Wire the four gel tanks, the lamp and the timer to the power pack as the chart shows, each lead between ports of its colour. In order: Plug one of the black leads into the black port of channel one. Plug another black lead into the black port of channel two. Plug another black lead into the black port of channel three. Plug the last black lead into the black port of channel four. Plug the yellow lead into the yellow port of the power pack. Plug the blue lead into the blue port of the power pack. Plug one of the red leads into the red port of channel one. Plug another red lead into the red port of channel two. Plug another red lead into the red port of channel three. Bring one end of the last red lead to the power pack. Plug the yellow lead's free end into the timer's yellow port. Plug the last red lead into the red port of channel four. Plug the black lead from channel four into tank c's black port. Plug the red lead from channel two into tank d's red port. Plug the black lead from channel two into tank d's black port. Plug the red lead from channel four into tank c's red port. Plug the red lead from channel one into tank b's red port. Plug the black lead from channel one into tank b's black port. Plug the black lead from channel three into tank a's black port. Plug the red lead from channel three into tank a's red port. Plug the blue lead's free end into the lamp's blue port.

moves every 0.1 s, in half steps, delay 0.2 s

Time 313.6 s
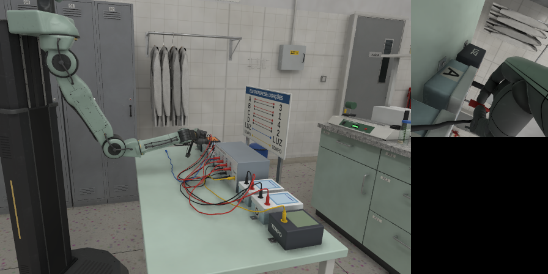C514 R512606642586528543455497590000t521543628i525566632m508554576r487552567e399592557

R500510500
R500516498
R500518498
R502518499
R500522498
R500524498
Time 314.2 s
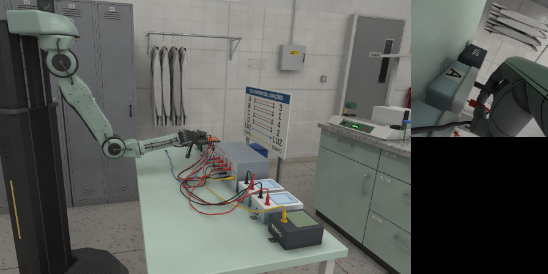C514 R512607641586527544455497589000t521543628i525566632m508554576r487552567e399592557

hold
R502518499
R500516498
hold
R500518498
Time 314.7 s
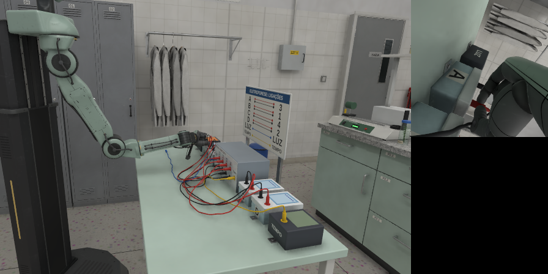C514 R512609641586527544456497590000t520543628i524566632m508554576r487552567e399592557

R500516498
R500510500
R500506500
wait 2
R502504500t503515492i503485490r500499501
R502500500t503507496i502494494m500498505r500498505
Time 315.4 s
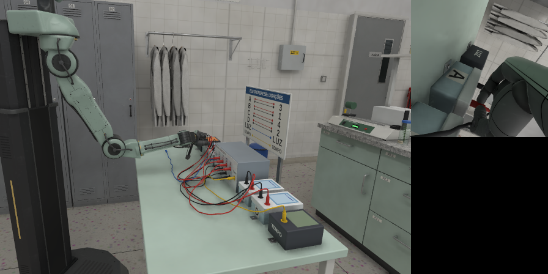C514 R512609642586528543456497590000t521543628i525566632m508554576r487552567e399592557

Rt501497500i499505498m500498510r500497510
R497502497t501493500i498510499m500499513r500499509
R482494490t500492502i498510500m500500508r500499507
R465482484502502500500t500493501m500500503r500499504
R449464480504504507500t500497500i500501500m500500501
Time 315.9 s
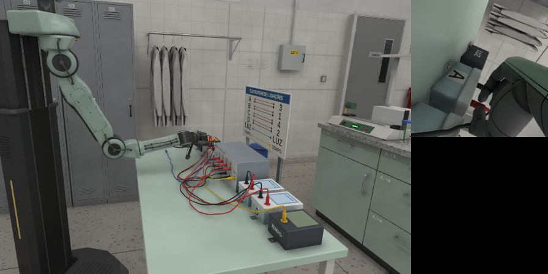C514 R510608641586528543455497589007t522538628i524575630m508552589r487549578e397593556

R445450481507506514500t500501500
R455448492509510525500
R464454504513514534500
R469462509514518538500
R468472507513518540500
